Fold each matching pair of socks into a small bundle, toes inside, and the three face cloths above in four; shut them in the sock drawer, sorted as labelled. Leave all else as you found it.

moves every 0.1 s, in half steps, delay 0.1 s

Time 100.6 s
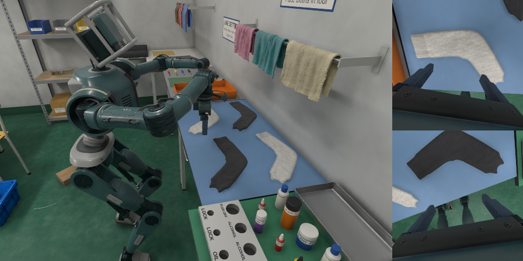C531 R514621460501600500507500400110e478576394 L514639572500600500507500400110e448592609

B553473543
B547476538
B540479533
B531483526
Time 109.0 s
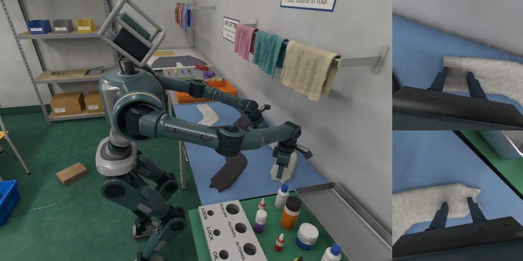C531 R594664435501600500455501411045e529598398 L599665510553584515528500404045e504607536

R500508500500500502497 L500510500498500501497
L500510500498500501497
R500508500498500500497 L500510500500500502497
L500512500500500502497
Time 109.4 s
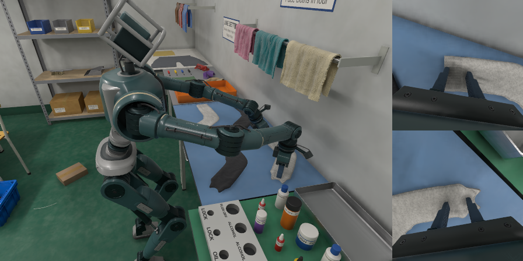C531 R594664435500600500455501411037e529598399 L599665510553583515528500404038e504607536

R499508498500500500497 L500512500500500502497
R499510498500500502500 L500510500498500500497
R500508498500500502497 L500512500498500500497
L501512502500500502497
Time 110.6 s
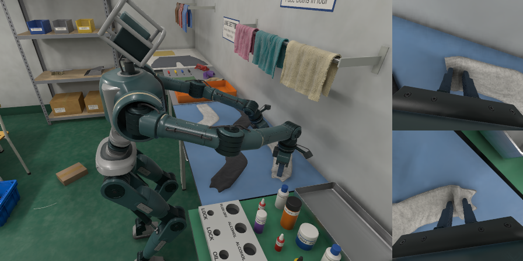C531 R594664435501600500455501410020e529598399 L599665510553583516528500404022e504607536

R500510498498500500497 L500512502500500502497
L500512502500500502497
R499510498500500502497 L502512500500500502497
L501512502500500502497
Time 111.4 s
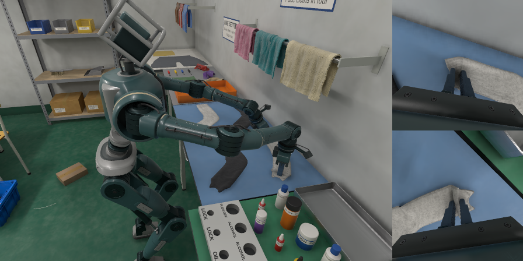C531 R594664435501600500455501411009e529599399 L599665510553583515528500404011e504608536

R501510496500500500497
L500514502500500502497
hold
L500512502500500502497
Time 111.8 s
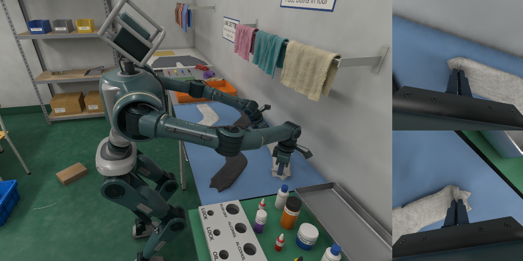C531 R594664435501600501455501410004e529599398 L599665510553583515528500404004e504608536

R499510498498500501497
hold
hold
R500510498500500502507
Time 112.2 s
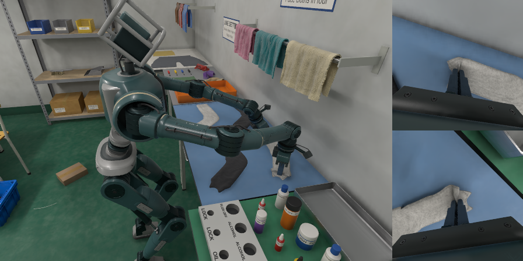C531 R594664435501600500455501410003e529598398 L599665510553583515528499404003e504608536

L500512500500498502507
hold
hold
hold
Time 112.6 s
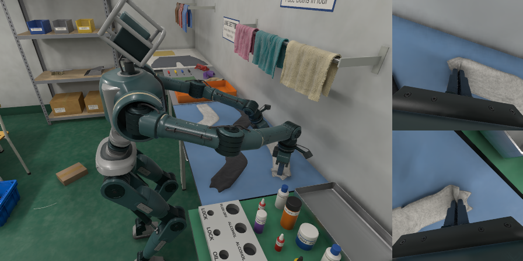C531 R594664435501600501455501410004e529599399 L599665510553583515529499404004e504608536

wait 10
R495500503 L494504501499500504500
R487490509498502501500 L486494499499502506500
R482478516 L480480497499502506500
R476468523500502500500 L474466496499502506500
R470462530500502500500 L468458496498502508500
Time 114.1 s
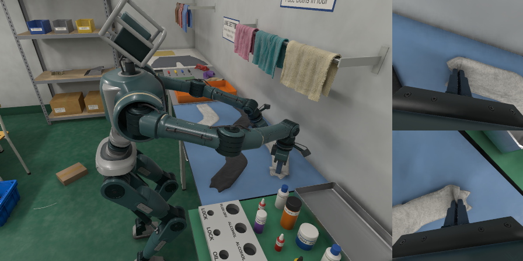C531 R592662437500600499455499411004e529597397 L597663509551585514527499404004e504607539

R463458534 L464456495500502510500
R458456537500502502500 L464456497500502510500
R456460539500504502500 L461458499498502510500
R455462541500504500500 L459460507498504510500
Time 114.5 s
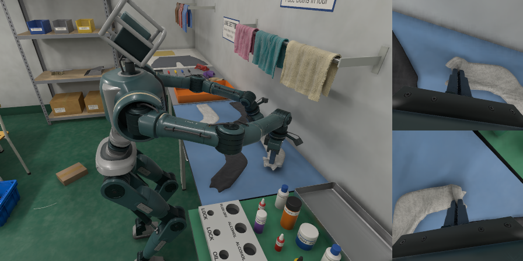C531 R584654443500600499454499411004e529593395 L589654508546588513526500403003e504603546

R453464540500504500500 L457462514498504510500
R453462540 L456464522498504510500e491478545
R453466542501504502500 L457464527497504512500
R450466544 L455466534497504512500
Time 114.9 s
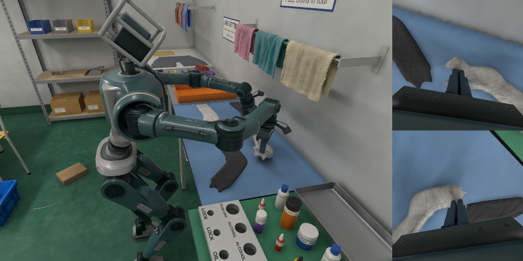C531 R575646452500600499451499413004e528589394 L581646511540591510524500403003e502599555

R449468543500504500500 L453468540498504510500
R447470543500504500500 L451470548498502510500
R446472545 L452472552498502510500
R447474543500502502500 L453474557498504510500
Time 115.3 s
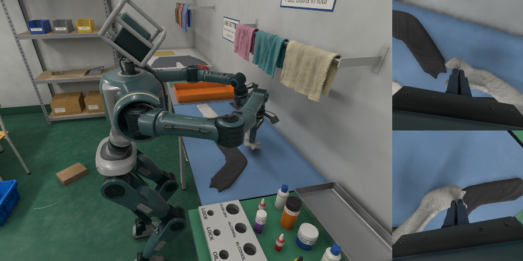C531 R564639461500600499449500414004e529586395 L571639519534594507521500402003e498596566

R449476541500504500500 L453478557500504510500
R454480538500504500500 L458482554500502508500
R459486533 L464486547498502508500e469488542
R467490525500502502500 L472490541499502506500
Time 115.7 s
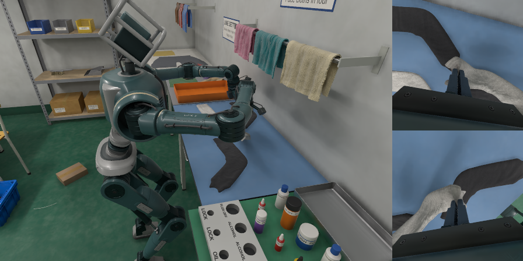C531 R553634469500600499447500415004e530584399 L561634531528596506519500402003e491595577

R475492519 L480494532499502504500
R485496511 L489498518
L497500505500500502500
L500500500
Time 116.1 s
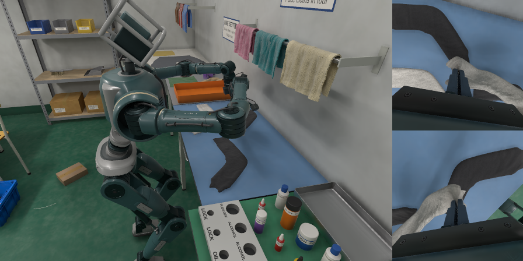C531 R548632473500600499446499416004e530583402 L557633538525597504518500402003e487594583

hold
hold
B501504500
B502511500
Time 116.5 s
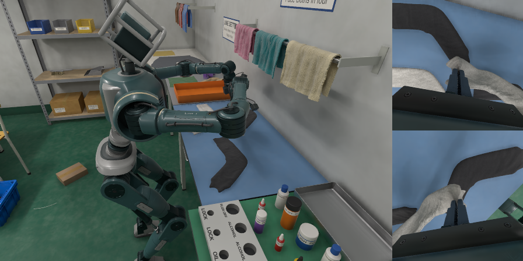C531 R548632474500600499446499416004e530583402 L557633538525597504518500402003e487594583

B504518500
B505525500
B506530500
B506533500
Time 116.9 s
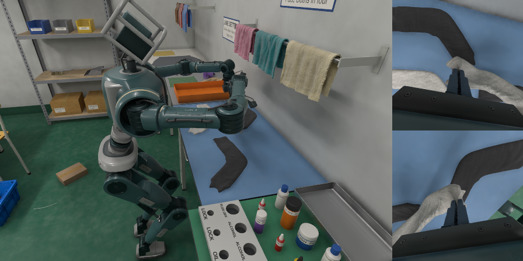C531 R548633482499600499446499416004e530583408 L557633546525597505518500402003e487594589

B506534500
B506533500
B506531500
B505526500
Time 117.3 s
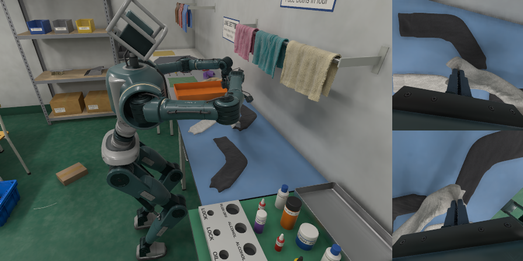C531 R547633496500600499446499416004e529583423 L556633560525597504518500402003e486594603

B504520500
B503512500
hold
hold
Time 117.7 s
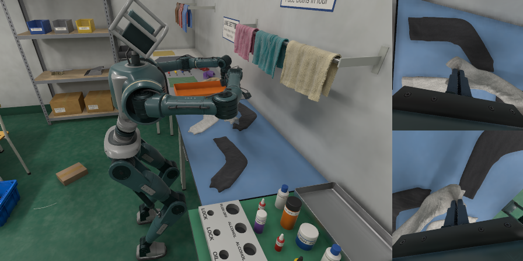C531 R547633504500600499446499416004e529583432 L556633568525597504518500402003e485594613

hold
hold
hold
hold
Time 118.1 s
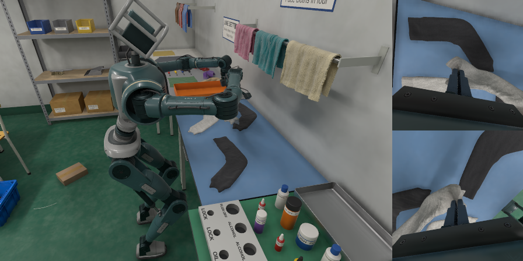C531 R547633503500600499446499416004e529583431 L556633567525597504518500402003e486594613

R493500511 L493500511
R484500523 L485500521500500498500
R476500533 L476502531
R470502538 L471502536500500498500
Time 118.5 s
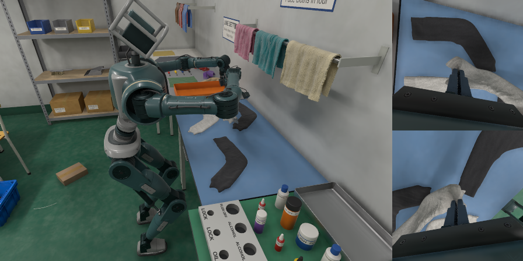C531 R544633507500600499446499416004e530583435 L553633571526597505518500402003e482594616

R465504543 L467504543500500498500
R462506548 L462506548501500496500
R459508552 L457510551501500496500
R457510551502500500500 L457510549501500496500
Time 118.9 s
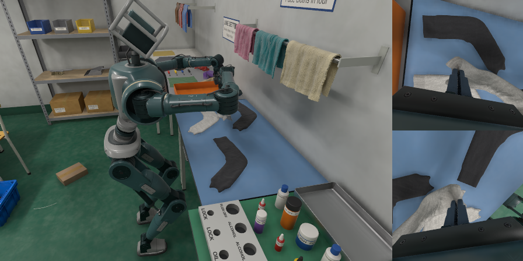C531 R537634516500600499446499416004e531583441 L546634580528596505518500402003e475595622

R456514547 L456512545501500496500
R457516543 L457516541501500496500
R458516537 L458518537501500496500
R459518533 L461518534501500496500
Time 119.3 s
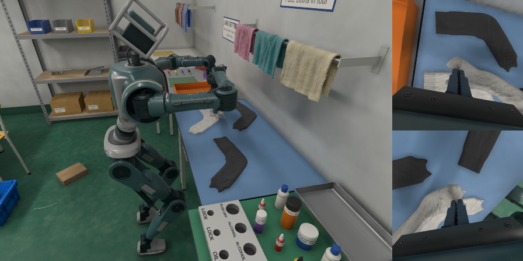C531 R528636525500600500446499416004e531584450 L537637589531595506518500402003e463597630

R460520528 L463518526501500496500
R462524522 L462524522501500496500
R463532518 L463534518501500494500
R464542514 L465544516502500492500
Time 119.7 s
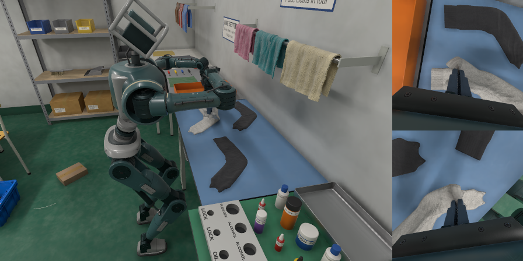C531 R520641531500600500446500416004e531586457 L529641594534594506518500402003e452598635

R464552512 L466552512502500492500e450500513
R465558508 L465558508502500492500e450504511
R468554507 L468554507e457508508
R468548505 L468548505500500498500e468504505
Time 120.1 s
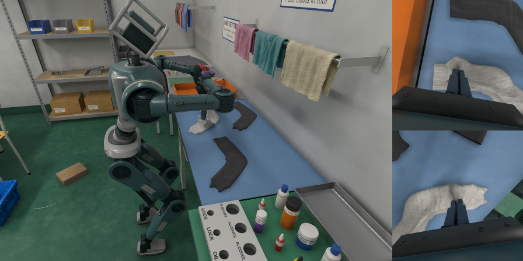C531 R513652533499600500446499416004e531591461 L522652596539592507518500402003e441599637

R472540504 L472540504e474500504
R477534503500500498500 L477534503e479502503
R481526502 L481528502e483504502
R484522500 L485520501
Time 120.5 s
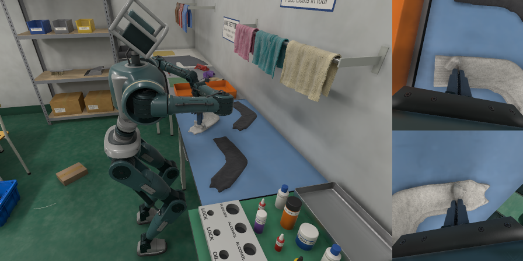C531 R508660534500600500446500416004e530596463 L516660597540591507518500402003e435600638

R492512500 L494510501
L498504500
hold
hold
R498500493500500500540 L499502506500500500540
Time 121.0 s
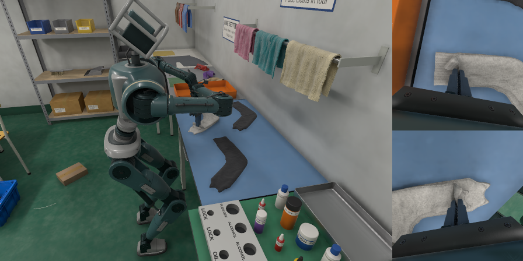C531 R506662534500600500446500416004e530597464 L515662597540592507518500402003e434600638

R493502488500500500540 L497502514500500498540
R492504484500500500535 L496502518500500498539
R490504483 L496502516
R492502484500500502500 L496504516
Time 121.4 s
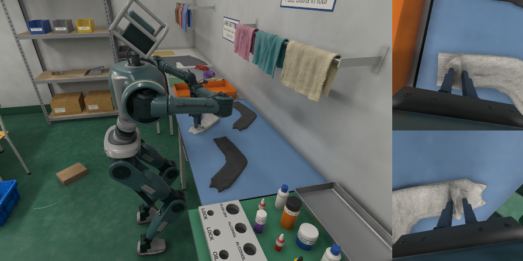C531 R505663532500600500446500416028e530598463 L514663599540591508518500402024e432600638

R491502486 L494504515
hold
hold
R500500500
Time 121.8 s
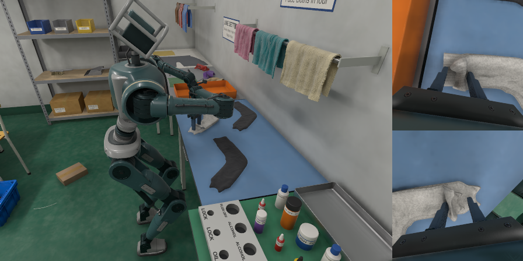C531 R503663529500600500446500416045e531598461 L514663602540591508518500402046e429599638

hold
L500498500
R500486500 L502486500
R502470500 L504470501
R508460502 L508460502500500502500
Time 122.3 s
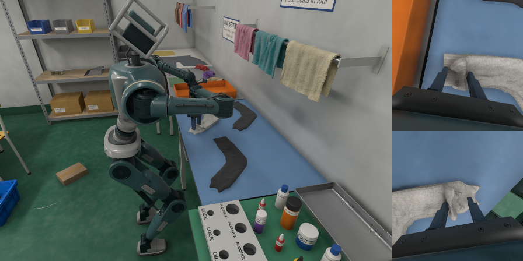C531 R503661529499600500446500416045e531597460 L514661602540591507518500402045e429599638

R514458503500498498500 L514460503
R529466507499498498500 L532466506497498503500
R547474509497498495500 L548474507497494503500
R569482512497496495500 L567480512499492504500
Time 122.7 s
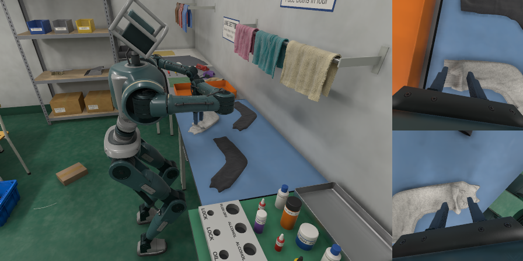C531 R508654530501600499447500415045e531593460 L518654603539592507519499402045e432598639

R587486515497496495500 L581486515499494506500
R601488518497496495500 L591488516499494506500
R603492518499496496500 L595492517499494504500
R599496517499496496500 L589496515499494504500e581504472
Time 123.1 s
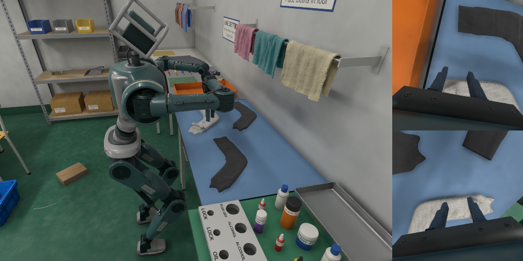C531 R526650533504600497450500414045e531590461 L536651606535594508524499403045e447600636

R593500516497496495500 L583498514499494504500e577498469
R587506515498496493500 L579504513499494504500
R583514514498496493500 L577514512500494502500
R581522513498496493500 L575522512500494502500
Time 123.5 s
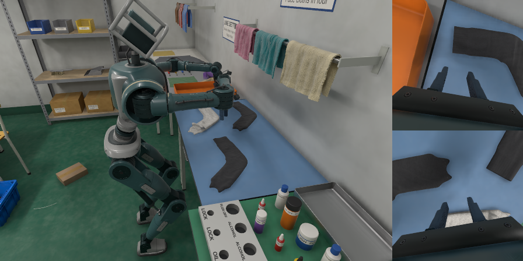C531 R545651537507600496452500412045e530590465 L553651609531595508528499404045e463601629

R579528513498496493500 L575526512500494502500
R574530509499496494500 L568528510500496502500
R564530509499496496500 L558530508500496502500
R550526508 L546526507
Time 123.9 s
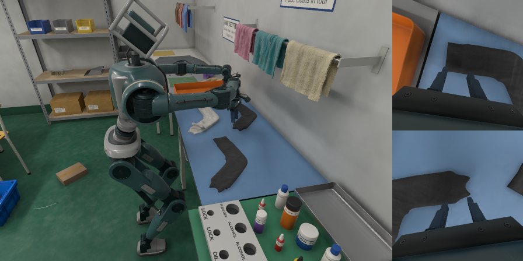C531 R561656539511599495454500411045e528593472 L568657611528596509532499405045e476603620

R535520506499498496500 L536522505500496500500
R522512503 L520512503502498500500
hold
hold
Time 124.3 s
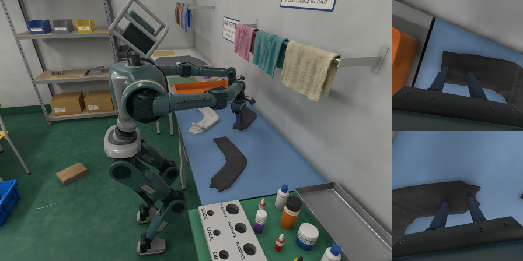C531 R568660540513599494455500410045e526596478 L574660612527596509533500406045e484605613

L500500502
R500500500500500500497 L500500502500500500497
R500504498 L500504502
R499508496500500500497 L501508504500500500497
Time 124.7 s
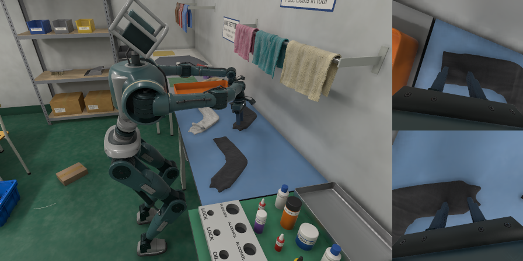C531 R568660540513599494456500410042e526596478 L574660612527596510533500406042e484605613

R499512494500500500497 L501512504500500500497
R500512492 L501514504500500500497
R500512492500500500497 L501514506500500500497
R499512494 L501514506500498500497
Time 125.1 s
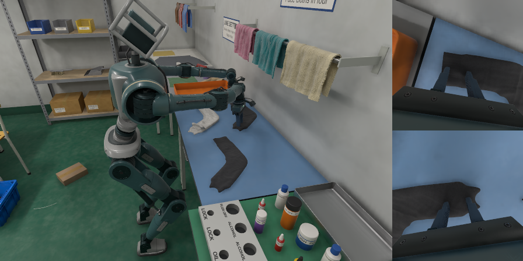C531 R568663539513599494456500410036e527597476 L574663613527596510533500406036e484606612

R499508496500500500497 L500508502500500500497
R500504498 L500504500
hold
hold
hold
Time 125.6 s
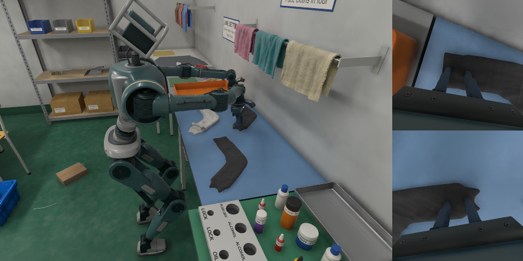C531 R568664538513599494456500410033e527598476 L574664614527596510533500406033e484606612

R500502500 L500502500
R500504500 L502504500
R500506500 L502506500
R500508498 L502508500
L502508500
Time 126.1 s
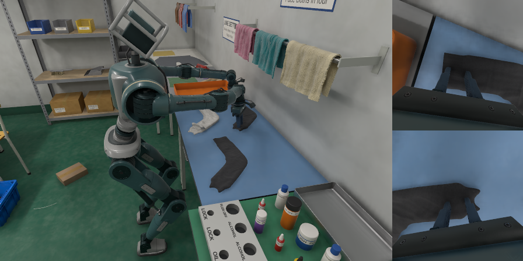C531 R568664538513599494456500410033e527598476 L574665614527596510533500406033e484607612

L504508501
hold
hold
R500508500500500502497 L500506502500500500497
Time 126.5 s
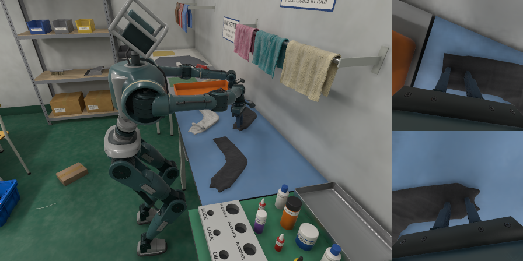C531 R568664538513599494456501410033e527598476 L575666614528596510533500406033e485607611

L500508502
R500508500500500500497 L500508502500498500497
L500508500
R500506498498500500497 L500510500500500500497
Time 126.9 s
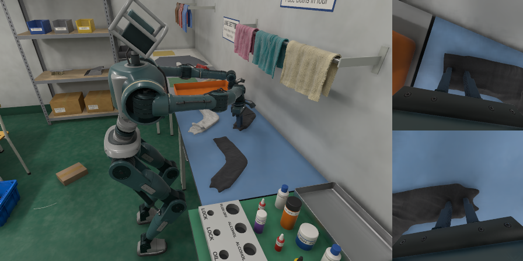C531 R568664538513599495456501410028e527598476 L575666614528595510534500406028e485607611

hold
R500508500500500502497 L500510500498500501497
hold
R500508500500500500497 L500510500500500502497
